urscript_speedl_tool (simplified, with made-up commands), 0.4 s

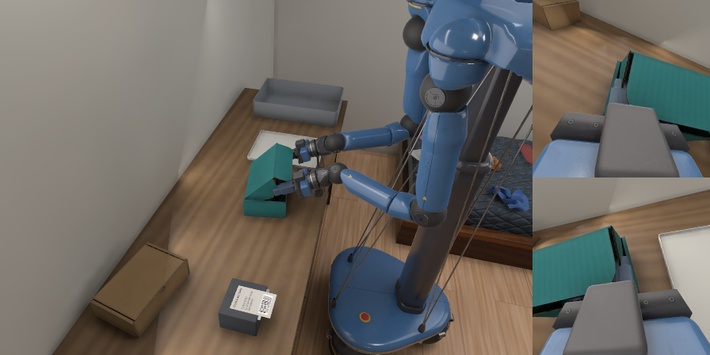R 64 887 1235, -91 39 12, 16 7 98, 2. L 44 884 1028, -92 39 4, 1 -7 100, 2. Base. Camera 1004, 0 63 78, 100 -1 0

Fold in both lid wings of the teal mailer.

right: speedl(in_tool([0.000, 0.000, 0.000, 0.00, 0.00, 0.00]), a=5)
right: rq_move(204)
left: speedl(in_tool([0.000, 0.000, 0.000, 0.00, 0.00, 0.00]), a=5)
left: rq_move(255)
set_base([0.000, 0.000, 0.000])
